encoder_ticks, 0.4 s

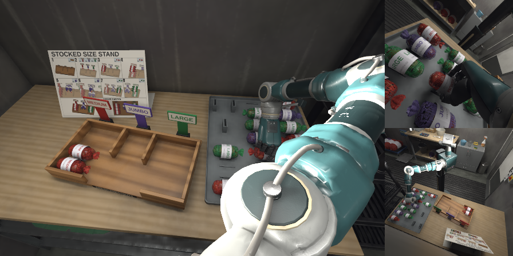R joints 72 108 -115 80 119 -85 -161, 103 -575 874, -1 0 -100, -52 86 0, 32, tips 15 15 124, 15 79 126, 6 44 67, -10 40 59, -21 40 54. Torso joints 753. Base. Head -55 48. Camera 96 -72 1472, 38 -54 -75, -82 -57 0
2868,3273,745,2961,3407,1079,221,32,15,15,124,15,79,126,6,44,67,-10,40,59,-21,40,54,753,0,0,2048,1422,2594

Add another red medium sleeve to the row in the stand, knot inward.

2874,3361,908,3022,3424,972,393,17,16,33,121,17,61,123,6,44,63,-10,41,57,-21,42,51,754,0,0,2048,1423,2594
